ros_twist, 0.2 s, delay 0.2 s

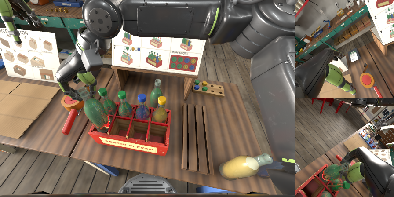R 336 185 318, 0 1 -100, -13 99 1, 18, tips 15 30 124, 24 63 125, 7 64 126, -10 43 56, -22 42 51. L 522 388 416, 0 0 -100, -100 -1 0, 96, tips 15 12 123, 21 -106 124, 4 -106 125, -13 -107 122, -28 -104 102. Base. Head 0 52. Camera 100 4 601, 62 0 -79, 0 -100 0

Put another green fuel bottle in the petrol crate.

right_twist: {linear: {x: 0.001, y: 0.001, z: -0.111}, angular: {x: 0.00, y: 0.00, z: 0.00}}
right_gripper: {position: 0.003}
right_thumb: {thumb_x: 0.000, thumb_y: 0.000, thumb_z: 0.000}
right_index: {index_x: 0.000, index_y: 0.000, index_z: 0.000}
right_middle: {middle_x: 0.000, middle_y: 0.000, middle_z: 0.000}
right_ring: {ring_x: 0.000, ring_y: 0.000, ring_z: 0.000}
right_little: {little_x: 0.000, little_y: 0.000, little_z: 0.000}
left_twist: {linear: {x: -0.002, y: 0.000, z: 0.001}, angular: {x: 0.00, y: 0.00, z: 0.00}}
left_gripper: {position: 0.096}
left_thumb: {thumb_x: 0.000, thumb_y: 0.000, thumb_z: 0.000}
left_index: {index_x: 0.000, index_y: 0.000, index_z: 0.000}
left_middle: {middle_x: 0.000, middle_y: 0.000, middle_z: 0.000}
left_ring: {ring_x: 0.000, ring_y: 0.000, ring_z: 0.000}
left_little: {little_x: 0.000, little_y: 0.000, little_z: 0.000}
cmd_vel: {linear: {x: 0.000, y: 0.000}, angular: {z: 0.00}}
head: {pan: 0.00, tilt: 0.00}
